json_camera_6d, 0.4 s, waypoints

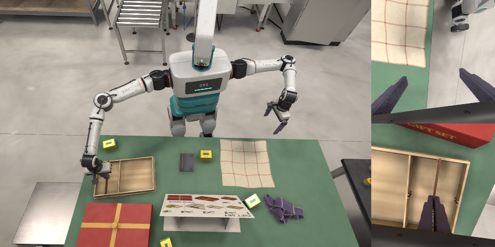R -467 315 1167, -2 52 86, -99 9 -8, 3. L 541 -1 1250, -2 54 84, -21 -83 52, 128. Base. Camera 2017, 2 -53 -84
{"right": {"position": [-0.467, 0.315, 1.167], "rotation": [0.118, 0.851, -0.512, -0.993, 0.090, -0.079], "gripper": 0.003}, "left": {"position": [0.541, -0.001, 1.250], "rotation": [-0.978, 0.167, -0.127, -0.209, -0.826, 0.523], "gripper": 0.128}, "base": [0.000, 0.000, 0.000]}

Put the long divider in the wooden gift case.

{"right": {"position": [-0.467, 0.319, 1.175], "rotation": [0.117, 0.837, -0.534, -0.993, 0.093, -0.073], "gripper": 0.000}, "left": {"position": [0.540, -0.001, 1.250], "rotation": [-0.978, 0.167, -0.127, -0.209, -0.826, 0.523], "gripper": 0.128}, "base": [0.000, 0.000, 0.000]}
